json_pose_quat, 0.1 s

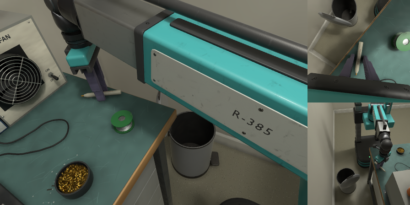R 682 -107 813, 0 0 -100, -52 86 0, 31. Camera 282 174 1192, 43 -57 -70, -86 -50 -11
{"arm": {"position": [0.682, -0.107, 0.813], "rotation": [0.000, 0.268, -0.963, 0.000], "gripper": 0.031}}

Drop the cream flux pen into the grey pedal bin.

{"arm": {"rotation": [0.000, 0.269, -0.963, 0.001], "gripper": 0.000}}
